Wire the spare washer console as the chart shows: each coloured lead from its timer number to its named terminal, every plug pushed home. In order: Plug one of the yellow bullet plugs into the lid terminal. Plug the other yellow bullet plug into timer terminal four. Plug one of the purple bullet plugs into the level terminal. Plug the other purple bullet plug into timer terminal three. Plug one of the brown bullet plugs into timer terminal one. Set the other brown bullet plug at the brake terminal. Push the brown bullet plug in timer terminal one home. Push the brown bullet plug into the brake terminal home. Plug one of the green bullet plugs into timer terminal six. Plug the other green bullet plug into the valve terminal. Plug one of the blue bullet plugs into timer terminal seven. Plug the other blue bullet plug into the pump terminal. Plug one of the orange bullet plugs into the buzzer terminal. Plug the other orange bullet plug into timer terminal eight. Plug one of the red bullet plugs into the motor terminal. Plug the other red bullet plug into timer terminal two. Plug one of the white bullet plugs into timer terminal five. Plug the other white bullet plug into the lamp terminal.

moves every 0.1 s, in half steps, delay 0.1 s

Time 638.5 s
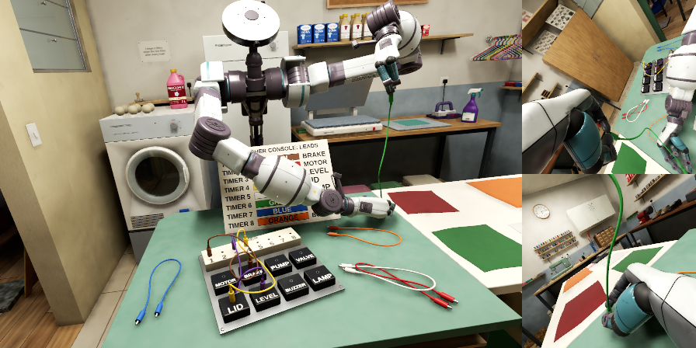C521 R603627482562544566575492434001t520542653i524573654m509555580e453554480 L596528473527596489540499592000t525456633i527429635m509444578e660503589

hold
Rm500500501
Rt501499500i500502500m500500502
Rt501499500m500499509
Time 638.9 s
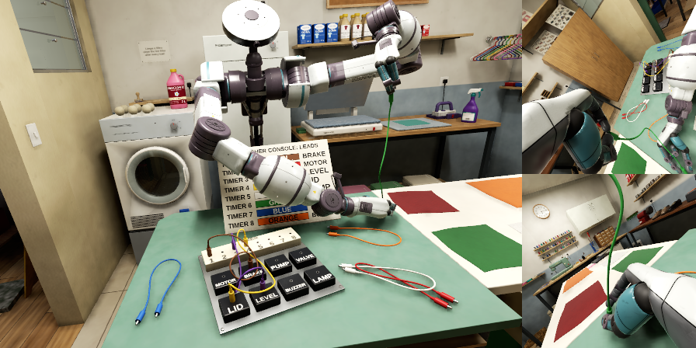C521 R603627482562544566575492434006t520540653i524576654m509555580e452554480 L596528473527596489540499592000t525456633i527429635m509444578e660503589

Ri500502500m500501506
Rt501499501m500500504
R498500498m500500503
Rm500500503
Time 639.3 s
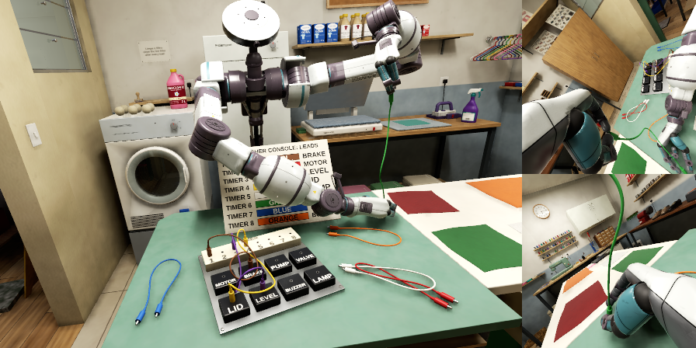C521 R603627482562544566575493434007t521538653i524578654m509555587e453554480 L596528473527596489540499592000t525456633i527429635m509444578e660503589

hold
Rm500500503
Rm500500503
hold
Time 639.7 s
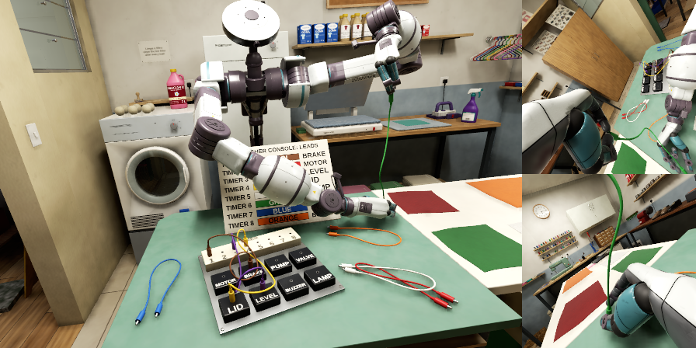C521 R603627482562544566575493434008t521538653i524578654m509555591e452553480 L596528473527596489540499592000t525456633i527429635m509444578e660503589

Rt500504500i500499501m499500502
Rt500506500i500497501
Rt500506500i500496500m500500501
Rt500506500i501493500
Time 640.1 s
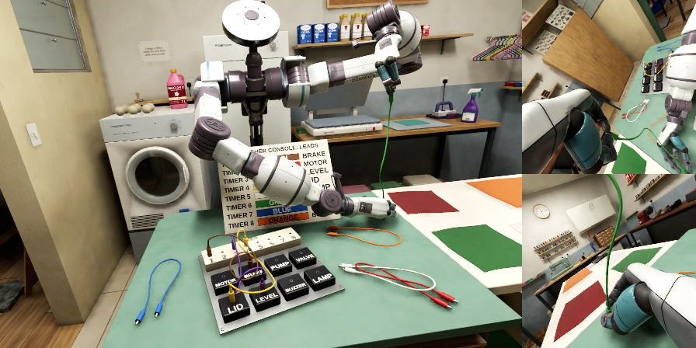C521 R603627482562544566575492434003t522542654i524577655m508554593e452553480 L596528473527596489540499592000t525456633i527429635m509444578e660503589

Rt500505500i501493500
Rt500503499i501496499
Rt501511496i502489496m500500497
Rt502519493i503483493m500499496
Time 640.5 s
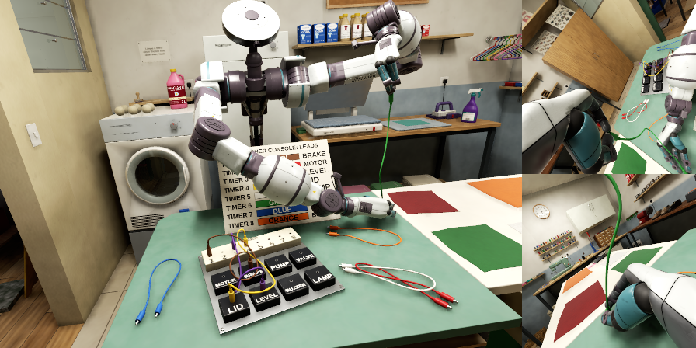C521 R603627482562544566575492434000t521544654i524573656m509555593e452553480 L596528473527596489540499592000t525456633i527429635m509444578e660503589

Rt502521492i503481492
Rt503521492i503479492m500500496
Rm500500496
Rt503520493m500500496
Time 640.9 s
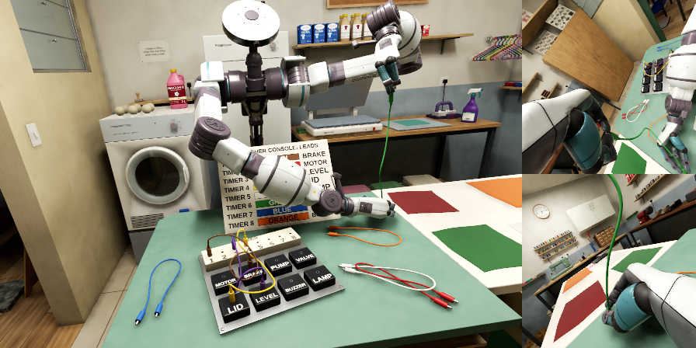C521 R603627482562544566575493434000t521546653i524573655m509554588e452553480 L596528473527596489540499592000t525456633i527429635m509444578e660503589

Rm500500496
hold
Rm500500496
hold
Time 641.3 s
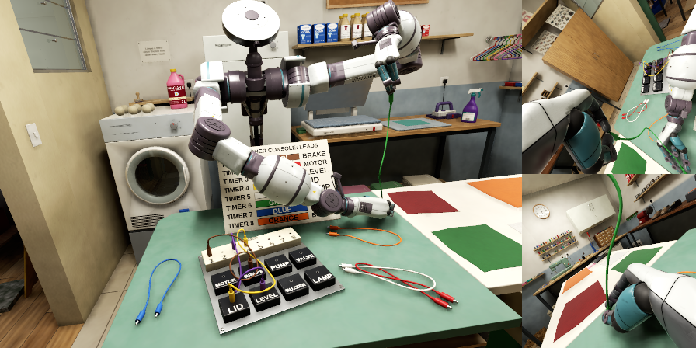C521 R603627482562544566575493434000t521546653i524573655m509554583e452553480 L596528473527596489540499592000t525456633i527429635m509444578e660503589

Rt504520493m500500497
hold
Rm500501498
hold
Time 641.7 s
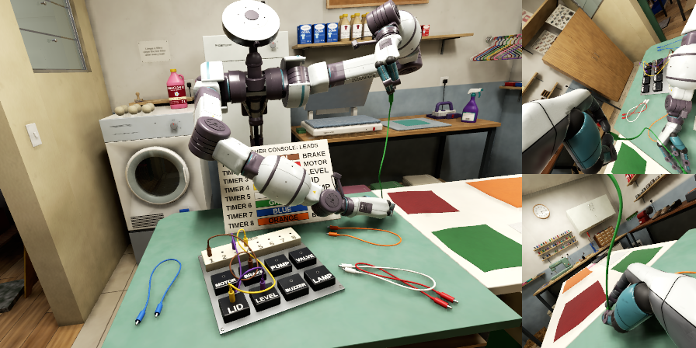C521 R603627482562544566575492434000t521546653i524573655m509555579e452553480 L596528473527596489540499592000t525456633i527429635m509444578e660503589

hold
R498496500 L508512498500500502500
R496492500 L520528499502500504500
R494482500 L538554498504498508500
R490472499 L552574495505496512500
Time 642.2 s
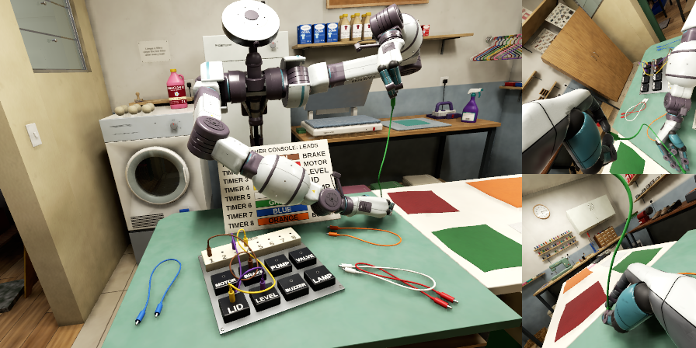C521 R602626482562544565575492434000t521546653i524573655m509555579e452553480 L599532472525596490540499592000t525456633i527429635m509444578e660505591

R482454497 L562592493505494514500
R474438497498502502500 L562602493505496516500
R464418494494506506500 L556608495505496516500
R458406494491510510500 L546610496505496514500
